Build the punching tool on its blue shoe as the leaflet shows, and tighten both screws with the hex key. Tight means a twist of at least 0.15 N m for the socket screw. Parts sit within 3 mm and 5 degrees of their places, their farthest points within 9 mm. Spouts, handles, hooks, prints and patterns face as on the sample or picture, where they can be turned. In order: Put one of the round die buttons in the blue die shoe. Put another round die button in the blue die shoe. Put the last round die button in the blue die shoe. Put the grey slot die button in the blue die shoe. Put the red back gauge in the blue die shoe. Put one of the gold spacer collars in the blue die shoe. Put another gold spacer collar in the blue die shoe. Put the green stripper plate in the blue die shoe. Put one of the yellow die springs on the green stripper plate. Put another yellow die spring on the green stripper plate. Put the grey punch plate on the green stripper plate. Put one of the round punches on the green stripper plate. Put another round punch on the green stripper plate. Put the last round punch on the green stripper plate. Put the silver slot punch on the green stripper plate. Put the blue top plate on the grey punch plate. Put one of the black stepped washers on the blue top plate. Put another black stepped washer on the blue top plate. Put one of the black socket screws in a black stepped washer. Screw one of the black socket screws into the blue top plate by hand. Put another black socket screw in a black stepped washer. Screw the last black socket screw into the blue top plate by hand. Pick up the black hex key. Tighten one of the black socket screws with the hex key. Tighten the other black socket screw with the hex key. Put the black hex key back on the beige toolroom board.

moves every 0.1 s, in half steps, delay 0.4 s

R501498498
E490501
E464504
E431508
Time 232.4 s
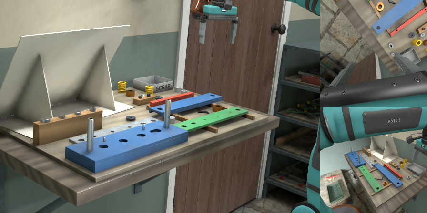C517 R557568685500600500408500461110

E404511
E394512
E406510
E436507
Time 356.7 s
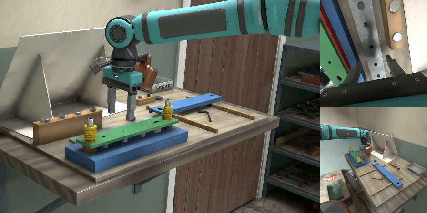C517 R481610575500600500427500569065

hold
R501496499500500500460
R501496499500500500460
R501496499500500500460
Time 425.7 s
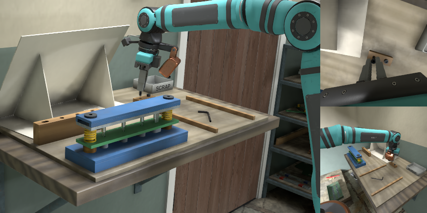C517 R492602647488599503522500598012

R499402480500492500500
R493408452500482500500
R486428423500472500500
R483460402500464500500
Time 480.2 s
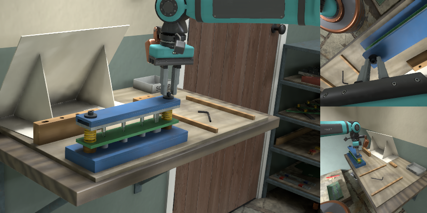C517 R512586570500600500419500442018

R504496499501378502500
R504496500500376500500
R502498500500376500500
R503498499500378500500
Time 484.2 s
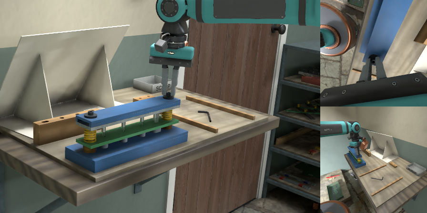C517 R513586570500600500406500535012

R501498498500624500500
R503498499500622500500
R502498498500598500500
R502498498500558500500
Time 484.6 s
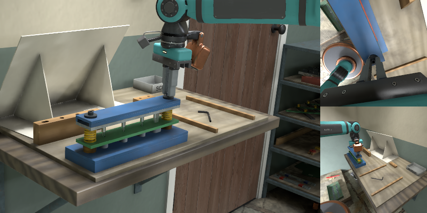C517 R513586570500600500459500591012

hold
hold
R502496500
hold
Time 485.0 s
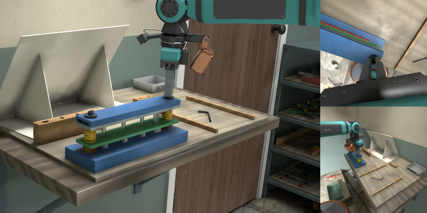C517 R513586570500600501521499598012

R502496500500500500510
R502496500500500500506
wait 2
R501498498500476500500
R501498498500434500500
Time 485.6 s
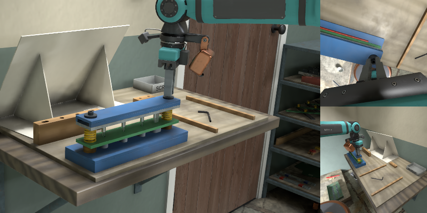C517 R513586570500600500523500597022

R502498500500398500500
R504498500500380500500
R504498498500376502500
R503498499499376502500
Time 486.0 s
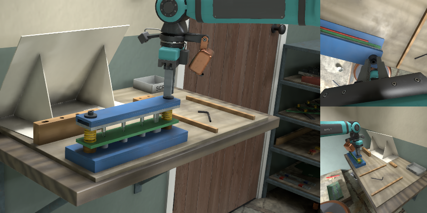C517 R512586570500600500514500599018

R503498499500378500500
R501498498500378500500
R502498499501378502500
R504496498501376502500
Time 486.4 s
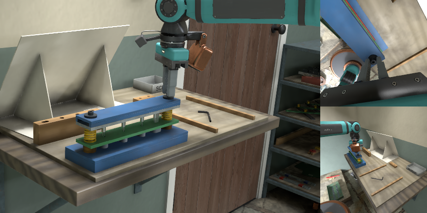C517 R513586570500600500443500582018

R504496499501376502500
R502498498500376500500
R502498498500378500500
R503498499500378500500
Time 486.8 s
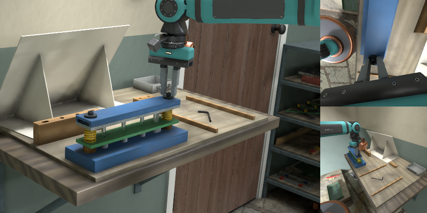C517 R512586570500600500401500517018

R503496499499378502500
R503498500500376503500
R503498500501376502500
R504498498500378500500
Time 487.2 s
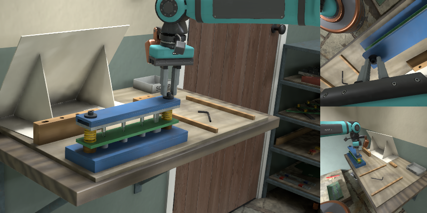C517 R512586570501600500419500442018

R502496499500378500500
R502498498500378500500
R502498498500376500500
R503498499500376500500
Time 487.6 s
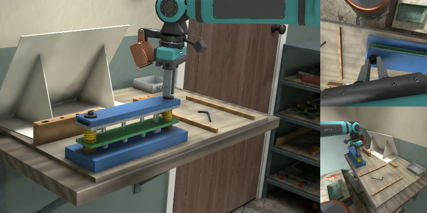C517 R513586570500600500485500401018

R503498499500376500500
R503498500500378500500
R502496499500378500500
R502496499500378500500
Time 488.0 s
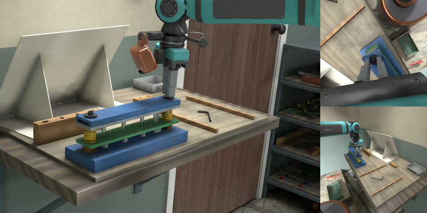C517 R513586570500600500559500419018

R502498500500400500500
R504498500500442500500
hold
hold
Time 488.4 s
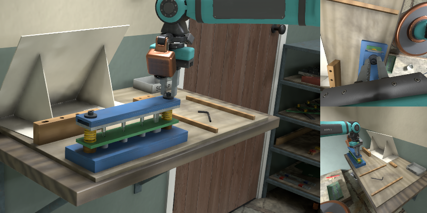C517 R512586570500600500599500485018

R502498498500500500482
hold
hold
hold
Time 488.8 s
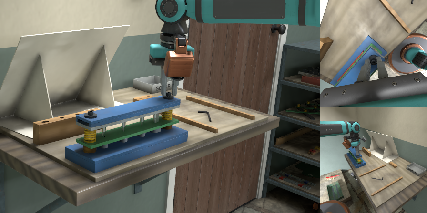C517 R513586570500600500598500521018

R502498498500524500500
R502498498500566500500
R502498498500602500500
R502498498500620500500
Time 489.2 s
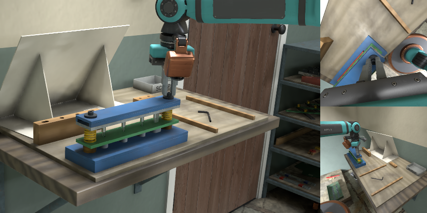C517 R513586570500600500598500521012

R502498498500622500500
R502498499500622500500
R502498499501622502500
R501498499501624501500
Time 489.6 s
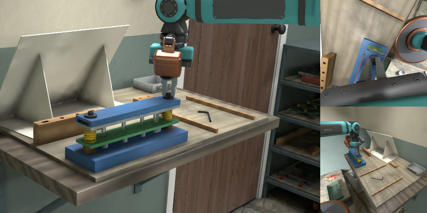C517 R513586570501600500595499467012

R501498498500624500500
R501498498499624502500
R502498499500622502500
R502498498502622500500
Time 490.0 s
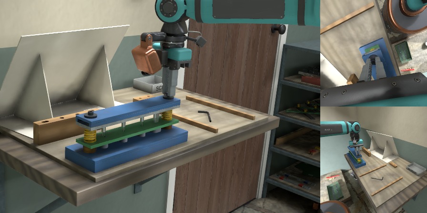C517 R513586570501600500543500410012

R502498500502622500500
R502498499500624500500
R502498499500624500500
R501498499500624500500
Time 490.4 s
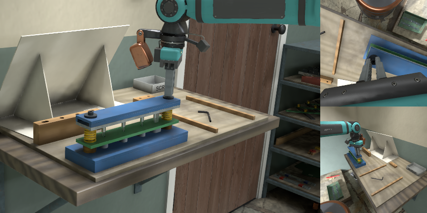C517 R513586570500600499466499406012

R501498498500622500500
R503498499500622500500
R502498499500622500500
R502498500500624500500
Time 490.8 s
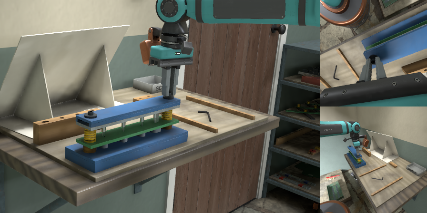C517 R513586570500600499409500458012

R502498500500624498500
R502498499499624498500
R502498499500622500500
R501498499500622500500
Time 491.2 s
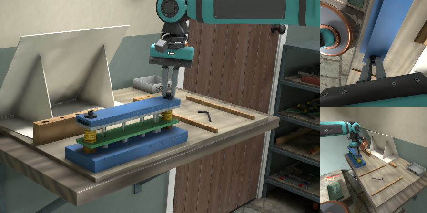C517 R513587570499600500406500535012

R503498500500622500500
R503498499500624500500
R502498498500600500500
R502498498500558500500
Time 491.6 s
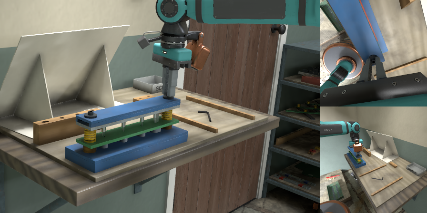C517 R512587570500600500459500591012

hold
hold
hold
R502498500500500500510
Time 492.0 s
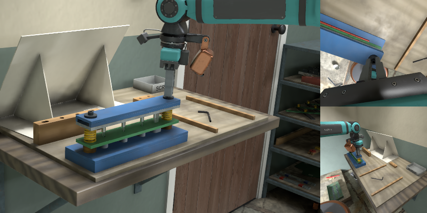C517 R512587570500600500521500598012

R502498500500500500507
hold
hold
R504496499500492500500
R504496499500456500500
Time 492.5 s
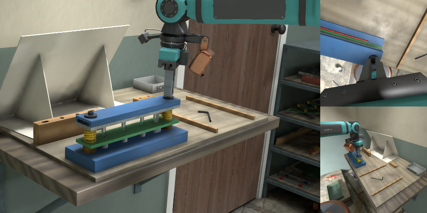C517 R512587570500600500523500597022

R502498500500414500500
R502498498500386500500
R502498498500378500500
R502498498500378500500
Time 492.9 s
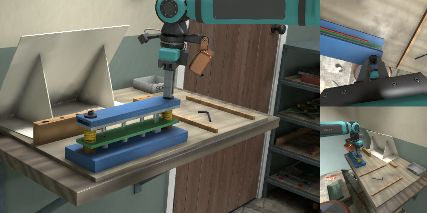C517 R513587570500600500519500598019

R503498499500378500500
R503498499500378500500
R503496497501376501500
R503496498501376502500
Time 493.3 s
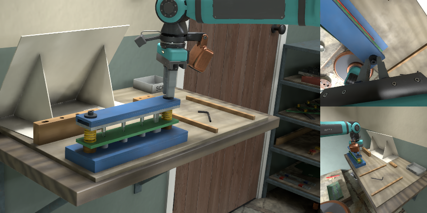C517 R512587570500600500451500587019

R504498499501376502500
R502498500500378500500
R502498500500378500500
R502496498500378500500
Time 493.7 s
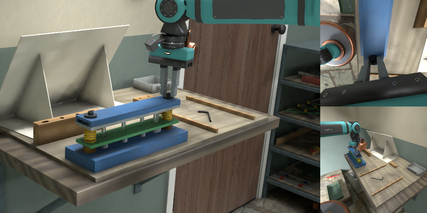C517 R512587570500600500404500526019

R503498499499376502500
R503498500499376502500
R503498500500378500500
R502498499500378500500
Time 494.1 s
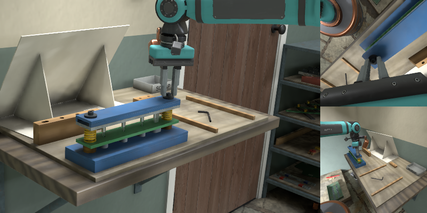C517 R512587570500600500413500450019

R501498497500378500500
R502498498500376502500
R504496498500376502500
R504496499500376500500
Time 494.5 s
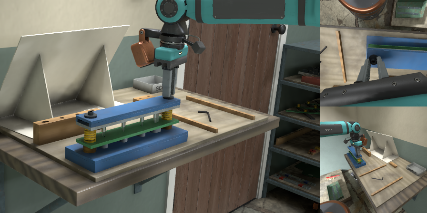C517 R513587570500600500474500403019

R503496499500378500500
R503498500500378500500
R503498500500378500500
R502498499500376500500
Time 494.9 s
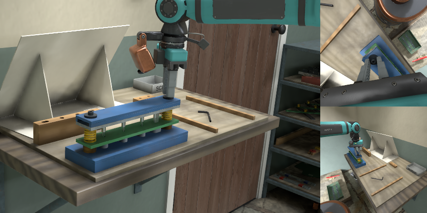C517 R513587570500600500551500414019

R502498499500384500500
R502498500500420500500
hold
hold
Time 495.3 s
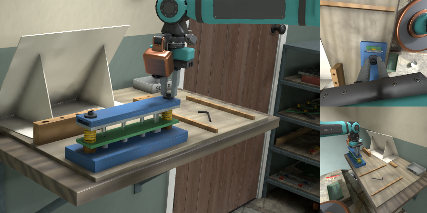C517 R513587570500600500597500476019

R502498498500500500481
hold
hold
hold
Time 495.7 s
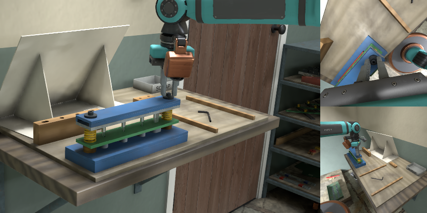C517 R513587570500600500598500521019

R502496498500508500500
R502498498500544500500
R502498498500586500500
R502498498500612500500
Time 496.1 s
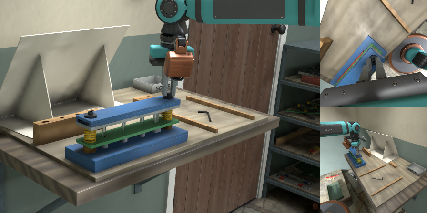C517 R513587570500600500598500521012

R502498498500620500500
R501498498500622500500
R502498499500624500500
R502498499500624500500
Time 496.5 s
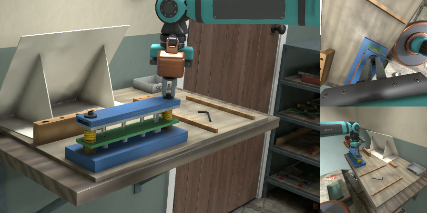C517 R513587570500600500597500477012

R501498499500624500500
R501498498502622501500
R501498498502622501500
R500498498502622502500
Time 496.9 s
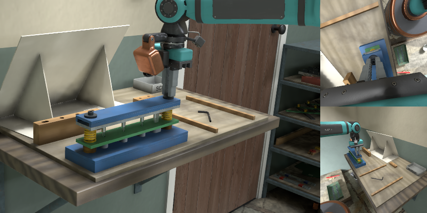C517 R513587570501600500552499414012

R502498500500624502500
R502498500500624500500
R502498499500624500500
R502498499500622500500
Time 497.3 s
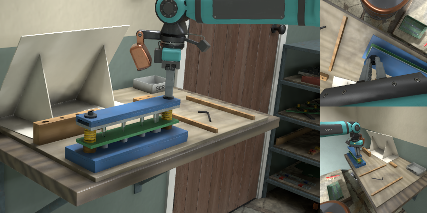C517 R513587570501600500476500403012

R501498499500622500500
R503498499500622500500
R502498501501624498500
R502498500500624498500
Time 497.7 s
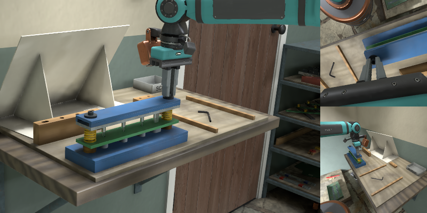C517 R513587570500600499414500449012

R502498500500624498500
R502498499502622499500
R502498499502622499500
R503498500500622500500
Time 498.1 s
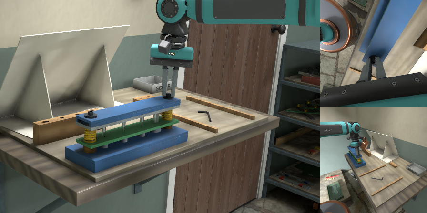C517 R513587570500600499403500526012

R503496500500624500500
R503496499500624500500
R503496499500616500500
R502496498500578500500
